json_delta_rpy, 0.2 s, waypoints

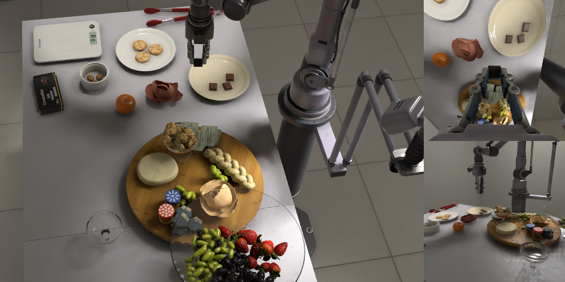R 292 -169 949, 0 0 -100, -99 15 0, 23. Camera 538 1040 2256, -14 -56 -81, -98 18 5

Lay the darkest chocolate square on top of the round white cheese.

{"arm": {"position": {"x": 26.5, "y": 46.4, "z": 0.0}, "rotation": {"roll": 0.4, "pitch": -0.3, "yaw": -1.0}, "grip": 0.19}}
